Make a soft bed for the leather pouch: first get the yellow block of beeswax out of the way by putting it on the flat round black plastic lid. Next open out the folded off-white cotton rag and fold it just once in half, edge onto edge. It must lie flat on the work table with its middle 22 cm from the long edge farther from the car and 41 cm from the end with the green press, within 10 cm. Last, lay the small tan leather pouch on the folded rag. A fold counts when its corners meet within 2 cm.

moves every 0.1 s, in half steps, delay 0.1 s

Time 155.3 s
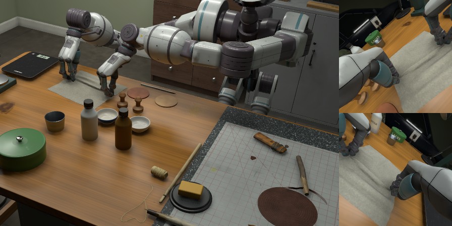C533 R407727666500600498464498407000t522547654i533561655m506559654e457734776 L451727637499600499565501576000t519454654i525436655m506439654e571666602

R500500500486498505500t502521492i496488495m500498498 L500500500489500509500t504478492i503515494m501504497e505514493
R498500500488500505500t501507497i497502499m499508500 L500500500491500509500t503492496i504501498m500494499
R498500496494500503500t500495499i498513500m500513500 L498500498494500505500t502504499i503490500m500487500e502522496
R495500494t501492500i499514501m500514501 Lt501507500i502486501m500486501e500520498
R497502494t501489501i499515500m500512501 L498502498t500509501i501488500m500489501
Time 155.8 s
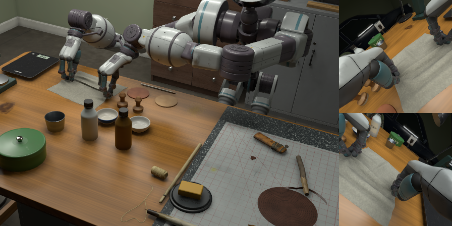C533 R406727665497600491465491407000t521547653i530566655m506568654e460739776 L451727637494600493565509575003t522454652i529431655m506430654e572669601

R497500494t500494501i499508500m500506501 L498500498t500505500i501495499m500495500
Ri500502499 L498500498t500503500i500500499m500499500
Li500501500
Rt500499500 L498500498502500500500t500500501
R500502496510500497500 L498502498509500493500t500497500
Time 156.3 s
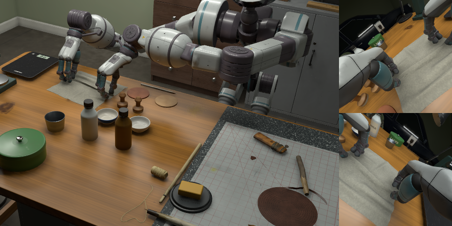C533 R406727664497600491465491407017t522539654i530576654m506576655e459739775 L451727636494600493565509575017t522461653i530423655m506423655e571671601

R497504494519500492500 L498504496517500486500t500493499i500503499m500502499
R498504496517500494500 L498504496513500489500t500493498i500504499m500503499
Rt500501500 Lt500497499i500502499
L500498502
Lt500502501i500498501m500499501
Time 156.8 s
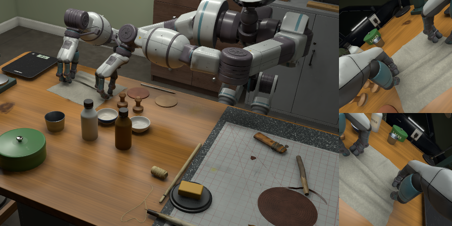C533 R406727664500600501464501407017t521539653i530576654m506576655e455731775 L451728636501600501565498576008t522455652i530427653m506426654e571673602

Lt500503501
L500502498
L500502498t500504501i500499500m500498500
L500502498
hold
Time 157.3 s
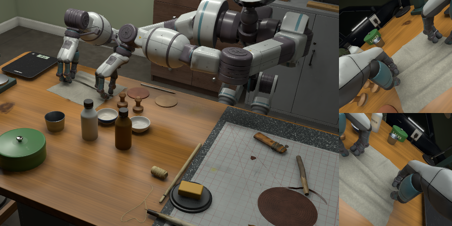C533 R406727664500600501464501407016t521540653i530576654m506576655e455731775 L451728636501600501565498576014t521459653i530425654m506425654e571673602

L500502498t500501500
hold
Lt500501500
R500500500496500500500t500497500i500503501m500503500 Li499499501
R500498500486500503500
R500498500485500506500i500502500
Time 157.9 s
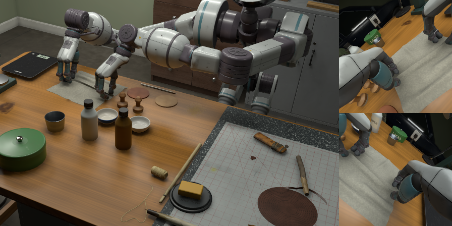C533 R406727664500600499465499407019t521539653i530578655m506578655e455732775 L451728636501600501565498576016t522460653i530424655m506424654e571673602

R498498498 Li500498500
R498500496504500500500
R497504494514500495500 L500504498502500498500e502494500
R500504496515500494500
hold
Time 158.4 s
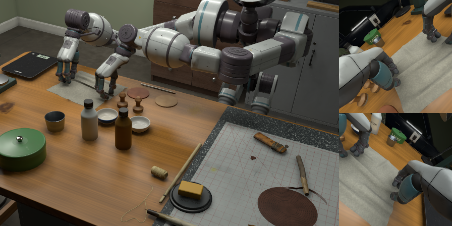C533 R406727663500600499464499407022t521537653i530579654m506579655e456733775 L451728636502600502565498576016t522460653i529424654m506424654e571672602

Li501498501
hold
L498504500
R498502500502500500500t500505500i500497500m500496500 L500504502t500496500i500502500m500503500
R498502502t500506500i500496500m500495500 L500504504t500495500i500505500m500505500
R500500504t500506500i500496500m500495500 L502504504t500495500
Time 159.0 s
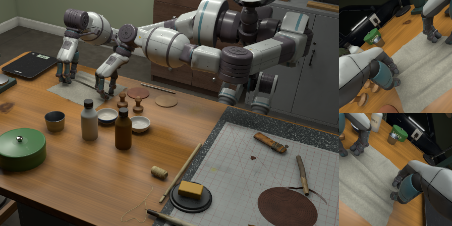C533 R406727663500600502464502407018t521539653i530577654m506577655e454730775 L451728636502600502565498576013t522459653i530424655m506425654e571672602

R503502506502500498500t500505500i500495500m500495500 L503504506t500495500i500506500m500505500
R503502506t500505500i500495500m500495500 L503504506t500495500i500505500m500505500
R501502506t500505500i500495500m500495500 L502504504502502498500t500495500i500505500m500505500
R501502506t500505500i500495500m500495500 Lt500495500i500506500m500505500
R500502504502500500500t500505500i500495500m500495500 Lt500495500i500506500m500505500
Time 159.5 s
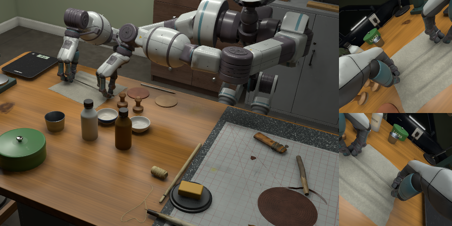C533 R406727665501600503464503407002t522547654i530570655m506570655e454730775 L451728637502600502566497575000t522452654i530432655m506433654e571672602

Rt500505500i500495500m500494500 Lt500494500i500507499m500505500
Rt500507499i500494499m500494499 Lt500496499i500504499m500501500
Rt500505499i500493499m500494499 Lt501486496i499510497m500504498
Rt500508497i499495498m500497498 Lt502477491i499515494m501507496
Rt501517494i499490496m500494497 Lt502471488i498519492m501509495
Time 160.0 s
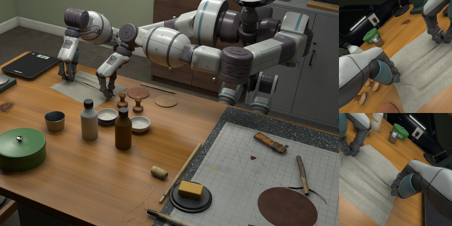C533 R406727665501600504464504407000t522547655i531566656m506564656e454730775 L452728637502600503566497575000t521451654i530436655m505436655e571672602

Rt502527490i499485493m501492495 Lt503472489
Rt503529489i499482493m501491496
hold
Rt502529489
Lt506474490
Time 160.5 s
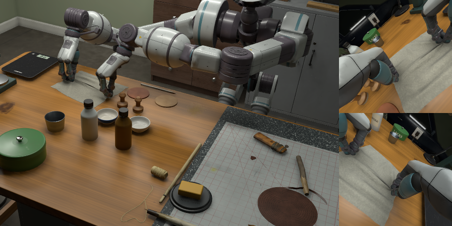C533 R406727665501600504464504407000t522548654i531566655m506564655e454730775 L452728637502600503566496575000t518448653i525436655m506439653e571672602

R500500500 L500500500
R500484500498500500500 L500484500498500502500
R498466500496500502500m500491495 L500466500
R500458502494500503500 L500456502496500502500
R502462502 L500462502496500502500
R500478502496500500500 L500478502
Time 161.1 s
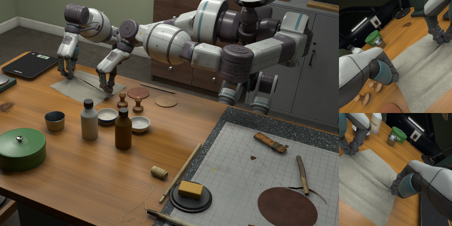C533 R406722665500600501464501407000t521551654i531563655m505564655e454728775 L452722637501600501566498575000t518448653i526436655m506438653e571669602

R498492500 L500492500t503500500i504502500m500497501
Li504500500
hold
hold
L500500500t502496499i500503499m500501500
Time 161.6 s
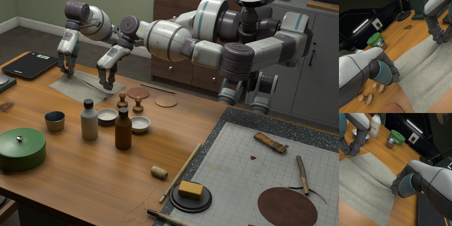C533 R406719665500600500464500407000t520554653i531563655m505563655e453728775 L452719637500600500566500575000t520450654i529435655m506436654e571668602

L500500500t502497499i500502499m500501500
L498498502t502498499
Li500501499e498494502
Li500502499
Lt501497499
Li500503499
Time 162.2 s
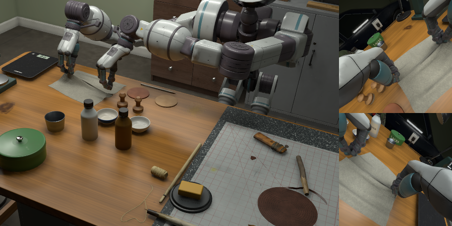C533 R406719665500600500464500407000t520554653i531563655m505563655e453728775 L451719638500600500566500575000t520449653i530435655m506436654e571667602

Lt501496499
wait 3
Lt502497499
Lt501498499i500502499
hold
Lt501497499
Lt501496499
L500504502500498500500t501498500i500501500m500499500
L496508504500494500500t501509500i500491501m500491500
L495512507500492500500t501519501i500482501m500475503
L493512507500490500500t501523500i500478500m500481500
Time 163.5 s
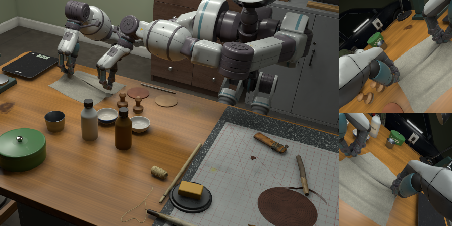C533 R406719665500600500464500407000t520554653i531563655m505563655e453728775 L451720638500600500565500576000t520450653i530433655m506434654e570668603

L495512507500492500500t500518500i500483499m500486499
L495512507500492500500m500493498
L496512504500494500500
L498512502500496500500
L498512500
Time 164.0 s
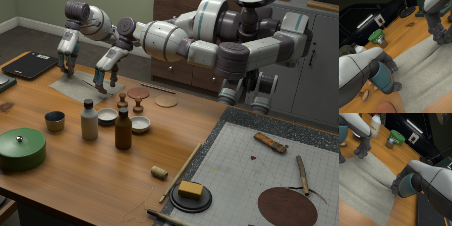C533 R406719665500600500464500407000t520554653i531563655m505563655e453728775 L450723640500600501559499581043t521474653i530410654m506411654e567669605

L498512500500498500500
L498512502e500496502
L500512502e498496502
L500512500e500504500
L500514500
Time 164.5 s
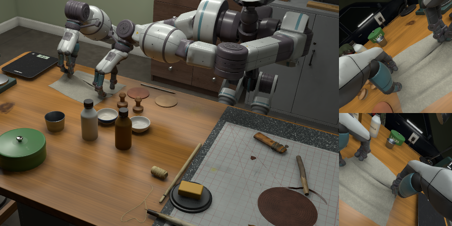C533 R406719665500600500464500407000t520554653i531563655m505563655e453728775 L449726640500600501558499582044t521474653i530410654m506410654e567670606

L500510500
hold
hold
hold
Li499500500
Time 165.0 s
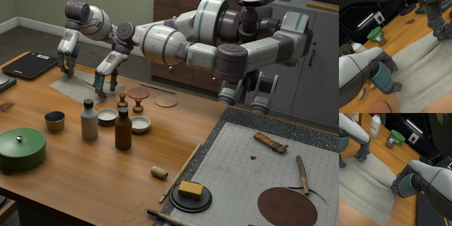C533 R406719665500600500464500407000t520554653i531563655m505563655e453728775 L450728640500600500558499582044t521474653i530410654m506410654e567671606

Lt500496500i499502500m500502500
L498502498t500494500i500504500m500504500
L498502496
L497502494t500496500i500504500m500504500
L495502494t500496500i500504500m500504500
L495502494t500496500i500504500m500504500
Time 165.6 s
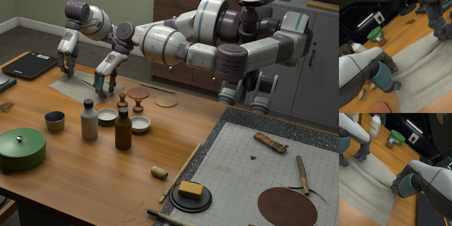C533 R406719665500600500464500407000t520554653i531563655m505563655e453728775 L449728639500600501558499582033t521469653i530415654m506415654e567671606

L495502494t500496500i500504500m500504500
L495502494t500496500i500504500m500504500
L495502494t500496500i500504500m500504500
L495502494t500495500i500504501m500504501
L495502494t500495500i500504501m500504501
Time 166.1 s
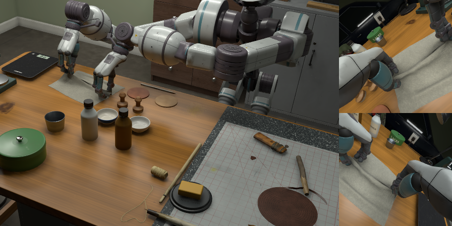C533 R406719665500600500464500407000t520554653i531563655m505563655e453728775 L448728638500600501558499582022t521464653i530421654m506421654e567672606

L495502494t500495500i500505500m500504500
L497502494t500495500i500506500m500505500
L497502494t500495500i500506500m500505500
L495502494t500495500i500506500m500505500
L495502494t500494500i500507500m500505500
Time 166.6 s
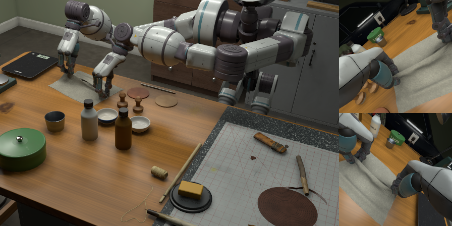C533 R406719665500600500464500407000t520554653i531563655m505563655e453728775 L447728636500600501558499582007t521457654i530429655m506428655e567672606

Lt500494500i500507500m500505500
L498502496t500494499i500507499m500505500
Lt500493499i500506498m500506499
Lt500497499i500505499m500506500
Lt500492498i500506498m500502499
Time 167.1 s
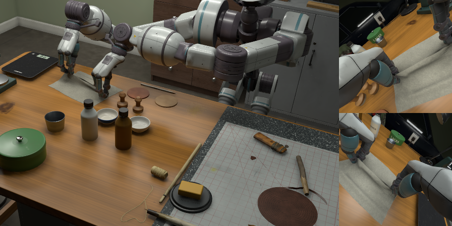C533 R406719665500600500464500407000t520554653i531563655m505563655e453728775 L446727636500600501558499582000t521454655i530434656m506434655e566672606

L500504500498500500500t501483495i499512496m500504498
Lt502474491i499518493m501506496
Lt503471489i498520492m501508496
Lt503471489
hold
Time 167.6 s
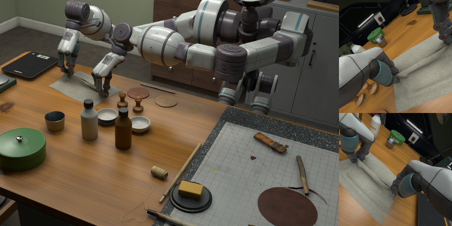C533 R406719665500600500464500407000t520554653i531563655m505563655e453728775 L446728636500600500558500582000t519453654i528435655m506435655e566672606

hold
hold
R498480496 L500482500
R497460492502498500500 L502460500e504476500
R497446488500496500500 L504442502e502466502
R497444488500496500500 L506436501e504462502
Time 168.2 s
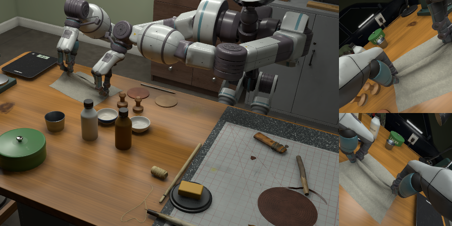C533 R406715665500600500465500406000t520554653i531563655m505563655e451724774 L446724636500600500558500582000t517453654i525435655m506435655e566670606

R492444483500496500500 L504434502e504452504
R489448473500496500500 L500432496e507432509
R483456457500494500500 L496436484500498500500e509436509
R480462446500494500500 L491440471
R478474444498494500500 L488458461
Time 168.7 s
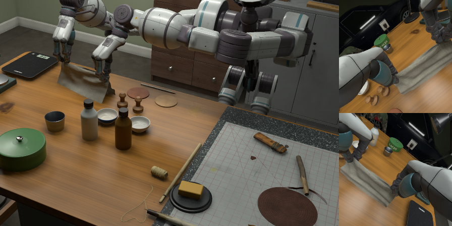C533 R404701658500600501469501405000t520554653i531563655m505563655e445706772 L447707635500600499557500582000t517453654i525435655m506435655e568656608

R478484448498496500500 L485472457
R479492454498496500500 L483480457
R479490454 L481480456
R479490452498498500500 L483482454e496492504
R478488448498496500500e504390463 L483484452500498500500
